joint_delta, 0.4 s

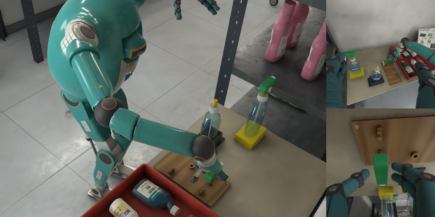R joints 74 61 -51 54 -76 77 20, 619 -348 88, 13 42 -90, -96 29 0, 41, tips 0 -30 145, 12 28 147, -12 28 147. L joints 129 60 -60 131 -110 71 -11, 406 -46 493, 71 -56 -43, -60 -80 5, 126, tips 0 75 145, 12 -74 147, -12 -74 147. Torso joints 452. Base. Camera 723 -1152 1090, -26 69 -68, 92 40 6

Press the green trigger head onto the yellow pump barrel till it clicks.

R494492498500497490500501t500500500i500499500m500499500 B500500500
